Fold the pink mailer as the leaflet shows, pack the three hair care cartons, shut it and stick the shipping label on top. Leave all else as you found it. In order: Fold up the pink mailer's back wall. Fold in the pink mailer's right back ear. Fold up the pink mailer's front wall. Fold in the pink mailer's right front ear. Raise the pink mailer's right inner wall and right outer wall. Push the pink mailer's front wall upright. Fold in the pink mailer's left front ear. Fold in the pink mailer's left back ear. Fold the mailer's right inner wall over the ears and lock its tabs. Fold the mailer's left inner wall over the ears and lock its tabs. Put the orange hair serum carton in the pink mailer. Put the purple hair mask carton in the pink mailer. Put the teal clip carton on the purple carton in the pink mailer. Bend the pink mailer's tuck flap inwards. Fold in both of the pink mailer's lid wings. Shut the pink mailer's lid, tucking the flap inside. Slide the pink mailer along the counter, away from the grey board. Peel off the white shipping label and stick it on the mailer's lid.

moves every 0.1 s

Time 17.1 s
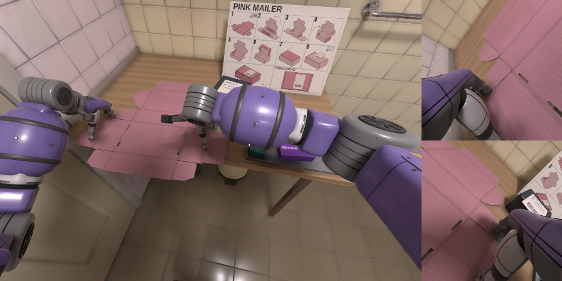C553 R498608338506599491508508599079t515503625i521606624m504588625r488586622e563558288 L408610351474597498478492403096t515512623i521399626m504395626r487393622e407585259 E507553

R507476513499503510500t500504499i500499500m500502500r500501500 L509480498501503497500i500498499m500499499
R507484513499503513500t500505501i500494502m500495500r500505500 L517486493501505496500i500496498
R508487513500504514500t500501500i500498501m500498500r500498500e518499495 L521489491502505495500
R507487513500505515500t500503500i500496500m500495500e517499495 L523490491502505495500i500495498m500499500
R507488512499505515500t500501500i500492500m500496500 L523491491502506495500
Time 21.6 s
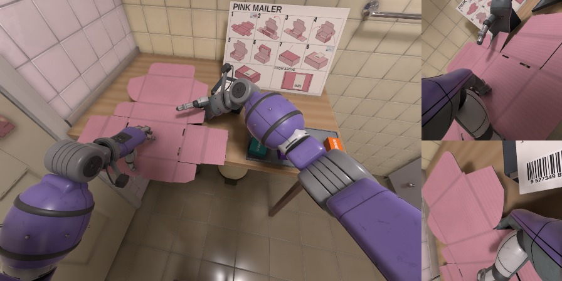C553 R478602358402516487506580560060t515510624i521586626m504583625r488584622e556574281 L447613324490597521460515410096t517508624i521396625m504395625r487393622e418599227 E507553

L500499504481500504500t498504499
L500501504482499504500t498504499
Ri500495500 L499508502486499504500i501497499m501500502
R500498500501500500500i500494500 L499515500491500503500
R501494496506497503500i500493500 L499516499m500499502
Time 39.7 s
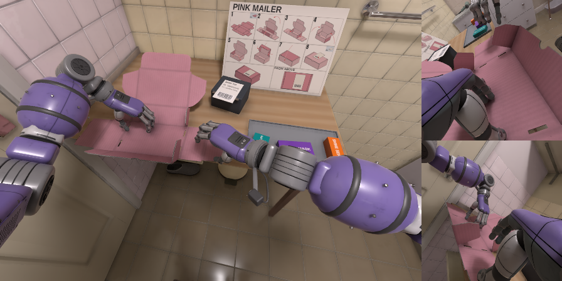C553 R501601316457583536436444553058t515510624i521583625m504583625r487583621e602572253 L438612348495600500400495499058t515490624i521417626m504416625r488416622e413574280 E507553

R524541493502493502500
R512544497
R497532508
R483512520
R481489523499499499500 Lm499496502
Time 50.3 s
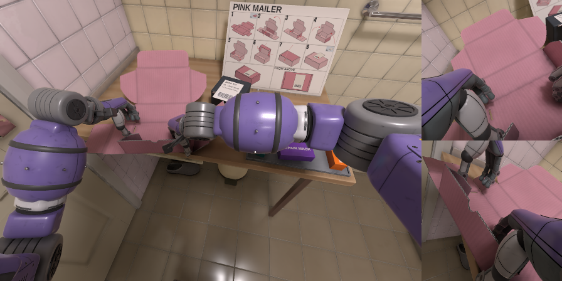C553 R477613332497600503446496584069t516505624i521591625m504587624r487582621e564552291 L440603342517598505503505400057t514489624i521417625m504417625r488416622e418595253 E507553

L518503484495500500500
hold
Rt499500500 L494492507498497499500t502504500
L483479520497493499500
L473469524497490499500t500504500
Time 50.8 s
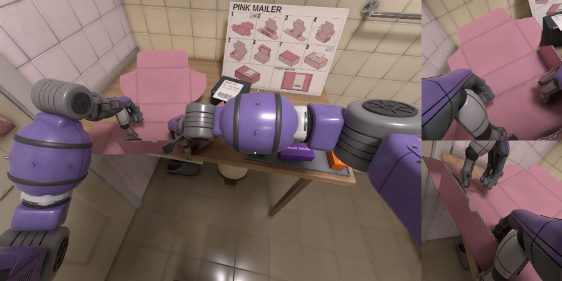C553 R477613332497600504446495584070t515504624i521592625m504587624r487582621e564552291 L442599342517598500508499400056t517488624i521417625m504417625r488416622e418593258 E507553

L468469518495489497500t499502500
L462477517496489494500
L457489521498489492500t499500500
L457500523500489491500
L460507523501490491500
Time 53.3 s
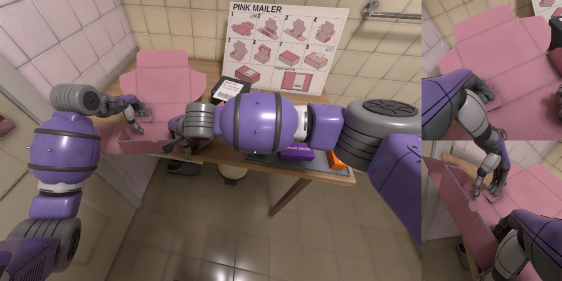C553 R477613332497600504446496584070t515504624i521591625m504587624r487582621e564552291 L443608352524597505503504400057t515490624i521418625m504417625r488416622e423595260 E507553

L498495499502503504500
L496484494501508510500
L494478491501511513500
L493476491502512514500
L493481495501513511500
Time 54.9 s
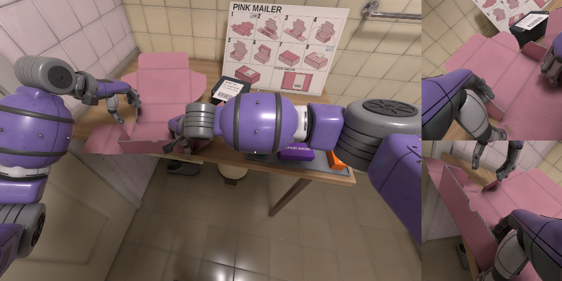C553 R477613332497600504446496584070t515504624i521591625m504587624r487582621e564552291 L437595350500600506458506409058t515490624i521417625m504417625r488416622e410585264 E507553

hold
L497499504499507501500
L495498507499515501500
L494497508499518501500
L494497508499519501500
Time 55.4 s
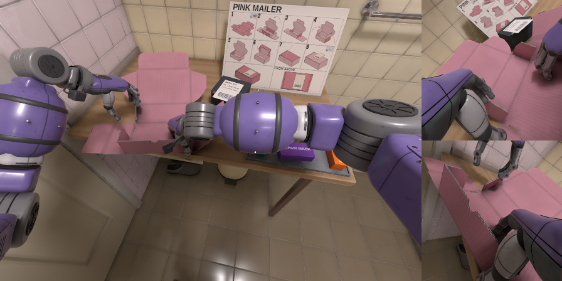C553 R477613332497600504446496584070t515504624i521591625m504587624r487582621e564552291 L435594352500600504440503420058t515490624i521417625m504417625r488416622e408581268 E507553

L494496508499518501500
L494496507499518502500
L494497507499518502500
L494498507499517501500
L496498505500510501500
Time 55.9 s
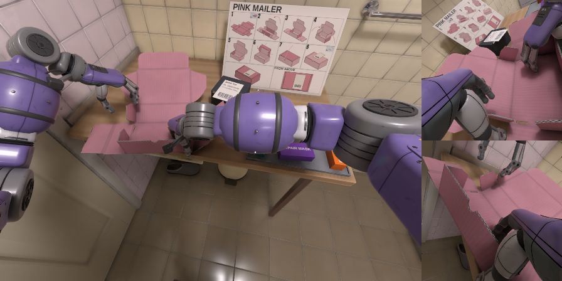C553 R477613332497600504446496584070t515504624i521591625m504587624r487582621e564552291 L432592355498600503417500444058t515490624i521417625m504417625r488416622e407573276 E507553

hold
L500501501500500500500
hold
L500502501500501500500t500497500i500503500m500503500r500503500
R503512497497500498500 L500508502500505500500t500494500i500505500m500505500r500505500
L501515502500510500500i500505500m500505500r500505500
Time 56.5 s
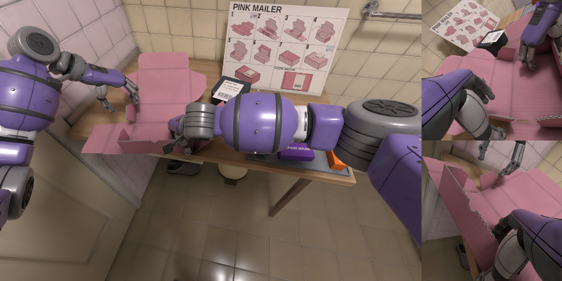C553 R477613332497600504446495584070t515504624i521591625m504587624r487582621e564552291 L432593356498600504415500447053t516488624i521419625m504419626r488419622e407573277 E507553

R503512497497500498500 L501518502501513500500t499495500i500505500m500505500r500505500
R503512497498500498500 L501519502501513501500t499496500i500505500m500505500r500505500
L501519502501512501500t500496500i500505500m500505500r500505500
L501518502501512500500t500496500i500505500m500505500r500505500
L501517502501513500500t500496500i500505500m500505500r500505500
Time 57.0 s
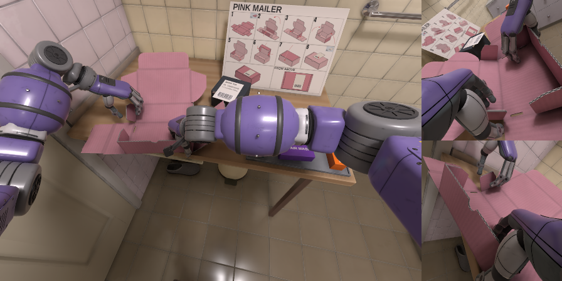C553 R477613332497600506446493584071t515504624i521592625m504587624r487582621e565553290 L432602356499600506405501469039t515481624i521427625m504427626r488426622e409573279 E507553

L501516502501512501500t500496500i500505500m500505500r500505500
L501510501t500496500i500505500m500505500r500505500
L501504501500502500500t500496500i500505500m500505500r500505500
Lt500496500i500505500m500506500r500505500
Lt500496500i500505500m500506500r500505500
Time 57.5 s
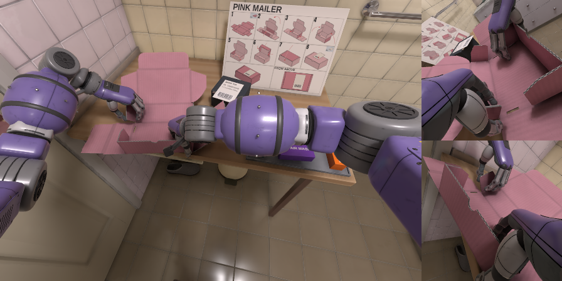C553 R477613332497600506446493584071t515504624i521592625m504587624r487582621e565553290 L433607356499600507402500480025t515475624i521435625m504435626r488434622e411572281 E507553

Lt500496500i500505500m500506500r500505500
Lt500496500i500505500m500506500r500505500
Lt500495500i500505500m500506500r500505500
Lt500495500i500505500m500506500r500505500
Lt500495500i500506500m500506500r500505500
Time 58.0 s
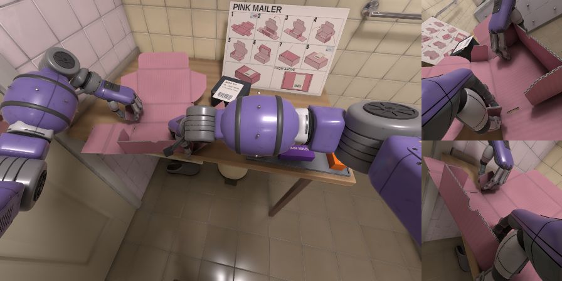C553 R477613332497600506446493584071t515504624i521592625m504587624r487582621e565553290 L433607356499600507402500480010t515469624i521442626m504445626r488442622e411572281 E507553

Lt500495500i500506500m500505500r500506500
Lt500499500m500501500r500501500
Lt500495498i499502498m500501498r500503499
Lt501490497i499503498m500502498r500504498
L499501500501500500500t501488496i499503498m500504498r500504498
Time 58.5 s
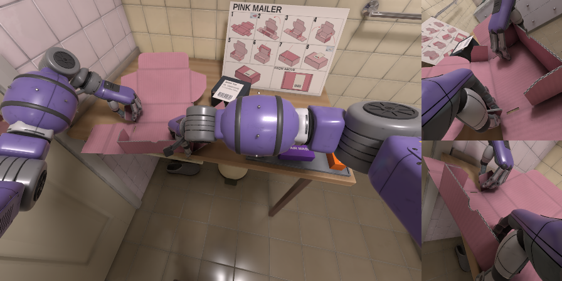C553 R477613332497600506446493584071t515504624i521592625m504587624r487582621e565553290 L433607356499600507402500480002t515466624i520449624m504447625r487444622e411572281 E507553

L500502497507503501500t501490497
L500503493514505502500i500503499m500506497r501505498
L500504490517506503500
L500505490517506503500m500505498r501503499
L500507491517504502500e494518468
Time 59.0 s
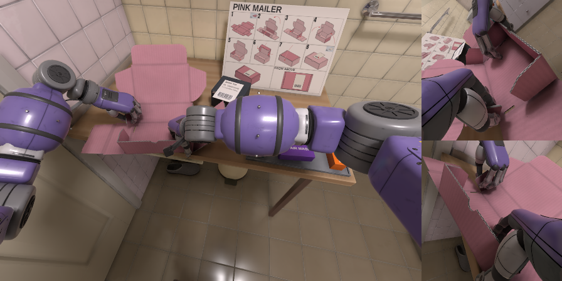C553 R477613332497600506446493584071t516504624i521592625m504587624r487582621e565553290 L433608353497595531401500489000t515464624i520450624m504448625r487446621e406578269 E507553

L500508491519501502500i500504499
L501509491519500502500
L501510492519500502500
L501510493519500502500
L501511494518500502500t502491498i500504498
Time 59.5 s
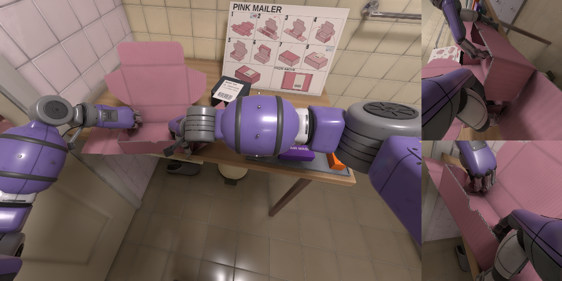C553 R477613332497600506446493584071t516504624i521592625m504587624r487582621e565553290 L434610350494578562400500490000t514464624i521450625m503448625r488447621e405588250 E507553

L501514496517500502500
R502508497 L500516497515500502500
R502488494494500497500 L499514498508500501500
R500465491492500496500 Lt502489496i500503499
R495448494492498495500t500499500i500502500m500502500r500509500e494462511 L499513500500500500500
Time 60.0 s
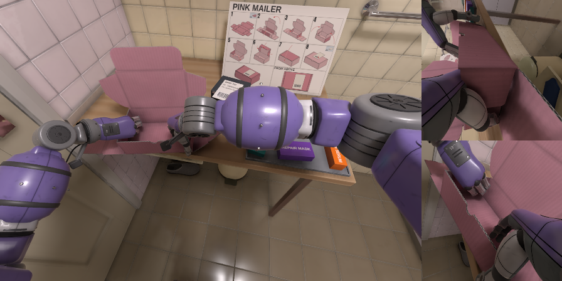C553 R478606329499600500446499584068t515504624i521587626m504588625r487582621e564548292 L434612349493563577400500490000t514464624i521451624m504449625r488447621e407592241 E507553

R496446496493496496500m500503500e495460509
R503461500497494499500
R505485502
hold
hold
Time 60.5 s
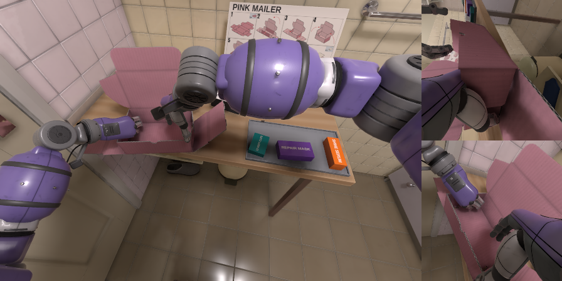C553 R478591328502600495441505581072t515504624i521590625m504590625r487591621e565538294 L434612349493563577400500490000t514464624i521451624m504449625r488447621e408592241 E507553

L499501501500500500500
hold
hold
hold
hold
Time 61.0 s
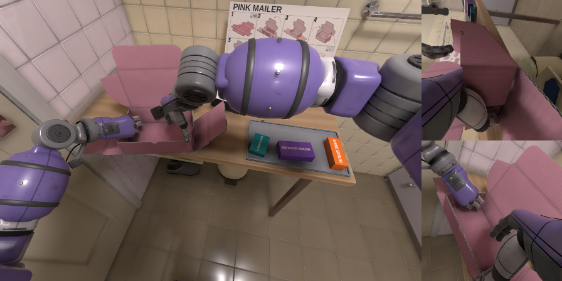C553 R479591328502600495441505581072t515504624i521590625m504590625r487591621e566537293 L434612349493564577400500490000t514463623i521450624m504449625r488447621e407592241 E507553

R509492502502495502500 L500508500
R519484504504490504500 L500513499501500500500
R526483507505487507500 L500513498
R529486510506485508500 L500513499
R530488512507485508500 L500513499
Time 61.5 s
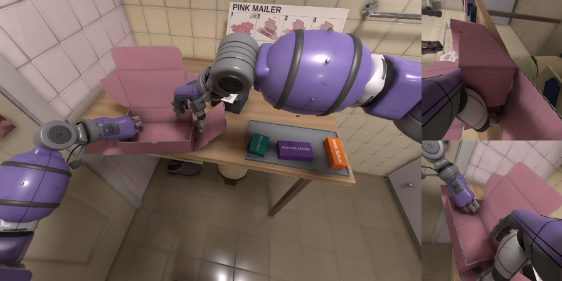C553 R489584331494600503427493568072t515504624i521590625m504590625r487591621e580537288 L433612349492563577401500490000t514463623i521450624m504449625r488447621e407592241 E507553

R531488512508485509500
R531488512508485509500
R528489512507486508500
R516493509504491505500e513500490
L500513499501500500500
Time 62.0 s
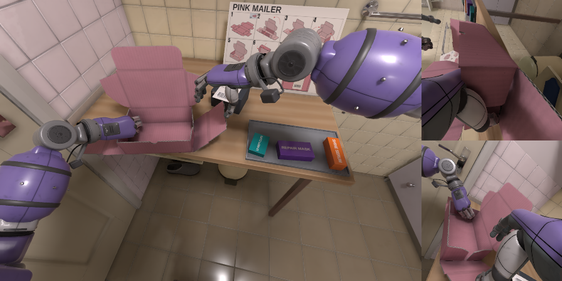C553 R503577337477597512415474546072t515504624i521590625m504590625r487591621e595538279 L433612349492563577401500490000t514463623i521450624m504449625r488447621e407592241 E507553

R499501501
hold
hold
hold
R513504503501494502500t500507500i500495500m500494500r500494500
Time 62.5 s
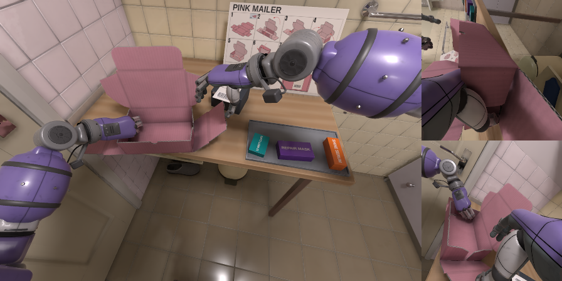C553 R503577337477596512414474544072t515504624i521590625m504590625r487591621e596538279 L434612350492563577401501489000t514463623i521450624m504449625r488447621e408592241 E507553

R527507505501488504500t500512500i500489500m500489500r500488500
R533509506501486504500t500513500i500489500m500488500r500487500
R531509506502486504500t500510500i500489500m500489500r500494500 L500514499
R530509505502486505500t500503500i500499500m500499500r500496500
R528512505501486505500t500499500i500498500m500499500
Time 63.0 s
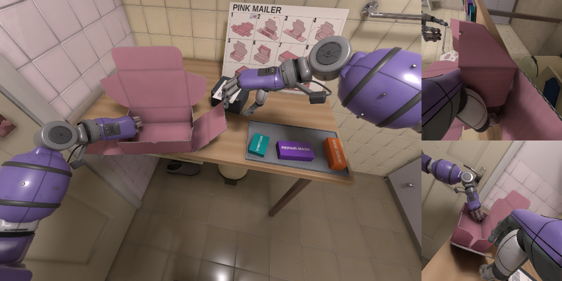C553 R521582339465594507409465521045t515517624i521577626m504577625r487577621e600548273 L434612350492563577401501489000t514463623i521450624m504449625r488447621e408592241 E507553

R520521505501488504500t500498500i500499500r500497500
R509531504501491503500t500504500i500495500m500497500 L500515498
R502536503501493502500t500502500i500498500m500498500e488517504
R496533503500495503500t500503500i500498500m500499500e487515505
R482519502500495508500i500501500m500499500
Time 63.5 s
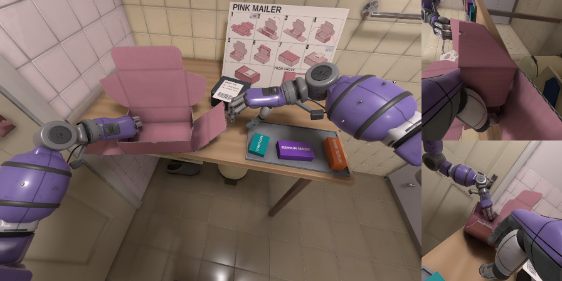C553 R523597340457590503410457507041t515519624i521574626m504575625r487575621e594557273 L433612349492563577401501489000t514463623i521450624m504449625r488447621e407592241 E507553

R469505502501495512500
R463493501501496511500
R461488501500497509500
R460489500500499506500e484503508
R460493499500501503500e487501507
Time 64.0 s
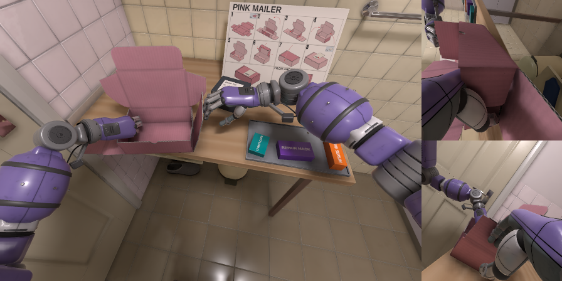C553 R502593340442582501418442501040t515519624i521575626m504574625r487575621e584563278 L434612349492563577401501489000t514463623i521450624m504449625r488447621e408592241 E507553

R459497500500499501500e480501510
R458502501500496500500e473501513
R463509501500496494500
R470515501500498488500i500501500
R479517500501499484500i500504500
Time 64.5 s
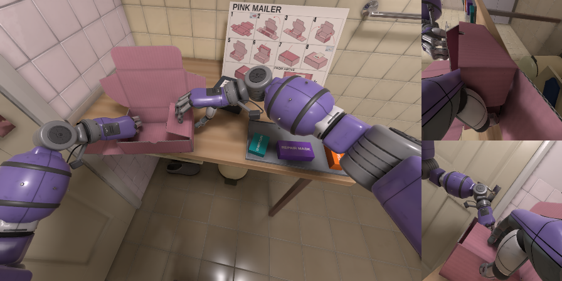C553 R484596340451587498413451497039t515519624i521573625m504574625r487575621e571561285 L433612349492563577401500489000t514463623i521450624m504449625r488447621e407592241 E507553

R487516500501500482500
R494513501501500481500m500501501
R496512502501500482500i500500501
R497512501500500482500i500499500m500501501e487478511
R499511501500500483500
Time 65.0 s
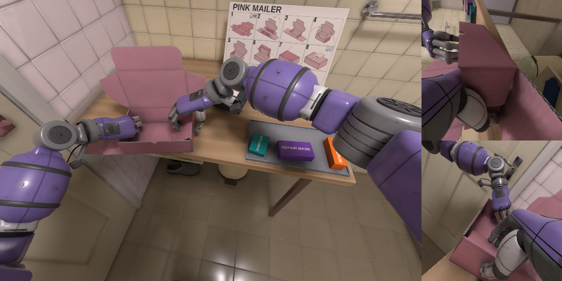C553 R482603339483599499402483497041t515519624i521575625m504575625r487575621e565551291 L434612349492563577401501489000t514463623i521450624m504449625r488447621e407592241 E507553

R500507502500500489500
R500503501500500496500
Rm500499500
hold
hold
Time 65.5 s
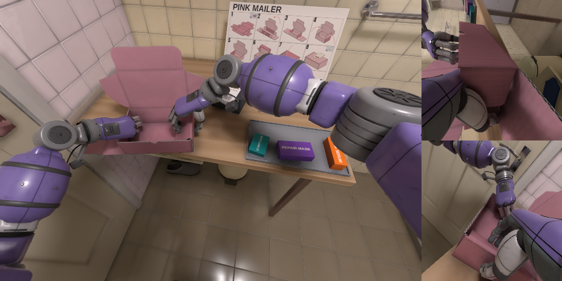C553 R483604339489599500401489497041t515519624i521574625m504576626r487575621e562548292 L434612349492563577401501489000t514463623i521450624m504449625r488447621e407592241 E507553

R499506502500500495500t500503500i500501501r500498500
R499510502500500490500t500505500r500495500
R498511502500500487500i500501500
R498511502501500487500t500504500r500495500
R498511502501500487500t500504500r500501500
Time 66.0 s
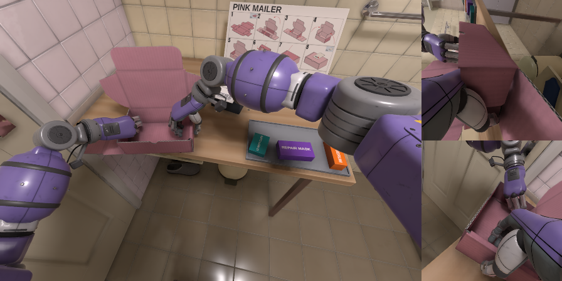C553 R483609340509600501400509496036t515525624i521576625m504575626r487570621e556545294 L434612349492563577401501489000t514464623i521450624m504449625r488447621e408592241 E507553

R499510502500500488500
R499506502500500493500t500501500
R500503501t500509498i500494499m500496499r500498500
Rt501521494i500487498m500492498
R501502501t503529489i500483496m500490497r500496499
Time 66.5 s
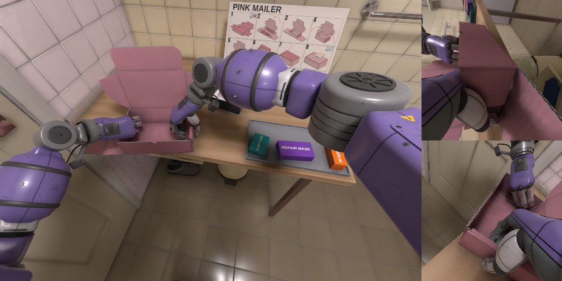C553 R484611340517598501402517497024t516531623i521570625m504571625r487570621e551544295 L433612349492563577401501489000t514464623i521451624m504449625r488447621e407592241 E507553

R500501501500500502500r500496499
R500500500500500504500t503526490i499486497m500491498
R499500500500500505500t502524490
R498499500499500505500i499487497m500492498r500498500
R498499501499500505500t503523490i500488496m501493498
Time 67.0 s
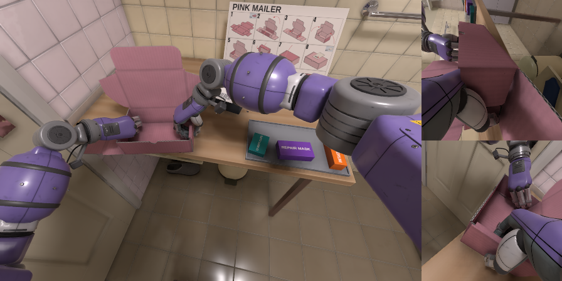C553 R485611340511599500401511497011t515538622i520563624m504564623r487566620e555545294 L433612349492563577401500489000t514464623i521451624m504449625r488447621e407592241 E507553

R497499501500500505500t503522491r500498500
R497500500500500505500i500490497
R497499500500500506500t502521491m500496499r500498500
R497499500499499506500
R498499500499499505500t502521491i500491497m500496499r500498500
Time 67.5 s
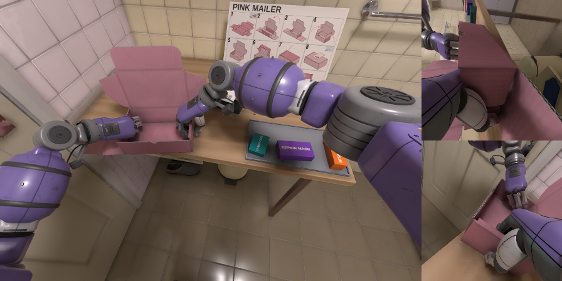C553 R486611340502600500400502496005t516541621i520560623m505561623r487564620e559548293 L433612349492563577401500489000t514464623i521451624m504449625r488447621e407592241 E507553

R498499501500500505500i500490497m500495499
R498500501500500505500i500489496m500494498r500498500
Ri500488496m500493498
Rt502520491m500493497r500498500
hold
Rt502521491i499488496m500493497r500498500
Rt501518492i499490496
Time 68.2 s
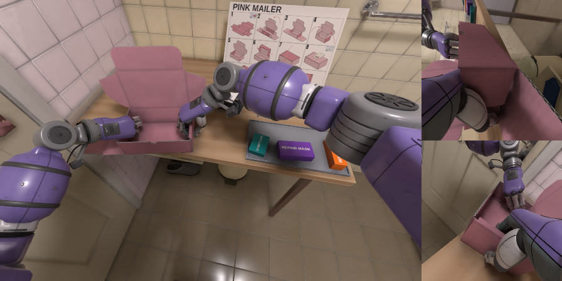C553 R487611340497600500400497496004t516542622i521560624m504561624r487562621e561550292 L433612349492563577401501489000t514464623i521451624m504449625r488447621e407592241 E507553

R496500500500500498500t501513495i499493498m500495498
R495501500500500494500t500510496i499495498m500496498e491490504
R495501500500500492500t500508498i500496499
R495502501500500493500t500506498i500497499m500497499
R496503501500500495500t500506498i500498499m500498499r501500500
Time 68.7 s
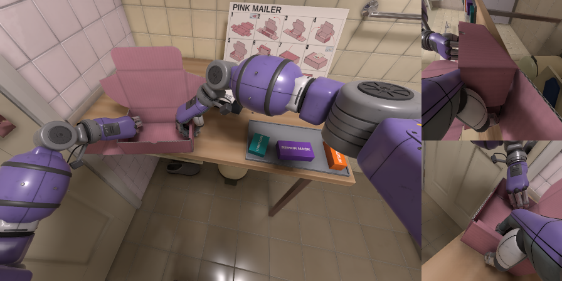C553 R486611340507600500400507497006t515539623i521560624m504560623r487561621e557546294 L433612349492563577401501489000t514464623i521451624m504449625r488447621e407592241 E507553

R496504501500500496500t500506498i500499500
R497505501500500497500t500506498i500501500
R497505501500500498500t500506498r500501500
hold
Ri500499500m500499500
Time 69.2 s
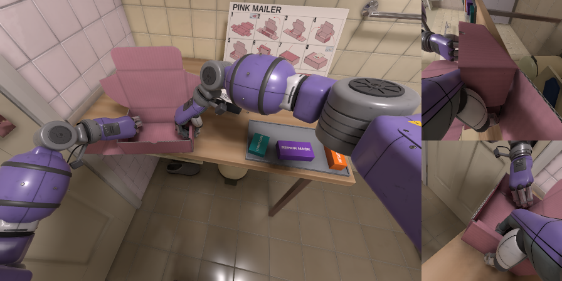C553 R486612340512599501401512497007t515539623i521561624m504560623r488562621e555546294 L433612349492563577401501489000t514464623i521451624m504449625r488447621e407592241 E507553

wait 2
R499502500
R501502500i500499500
R501503500
Rt501505499
R500504500i500498499
